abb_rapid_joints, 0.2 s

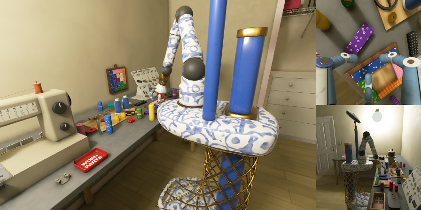R joints 58 31 24 138 -18 -2 38, 387 -176 79, 33 1 -94, 50 -85 17, 57, tips 0 -35 137, 32 19 138, -32 18 138. Torso joints 583. Base. Camera -179 728 437, 50 -80 -34, -86 -51 -4
MoveAbsJ [57.8,30.6,23.7,138.2,-18.3,-1.6,37.5], vmax, fine, tool0;
g_MoveTo 56.8;
Set_thumb [0.0,-35.4,137.2];
Set_index [32.1,18.5,138.1];
Set_middle [-31.9,18.2,137.9];
Set_torso [582.6];
Set_base [0.0,0.0,0.0];

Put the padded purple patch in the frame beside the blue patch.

MoveAbsJ [59.3,32.7,27.9,138.3,-23.9,1.1,31.7], vmax, fine, tool0;
g_MoveTo 56.6;
Set_thumb [0.0,-35.2,136.8];
Set_index [32.1,18.5,138.2];
Set_middle [-31.9,18.1,138.0];
Set_base [0.3,0.1,0.0];
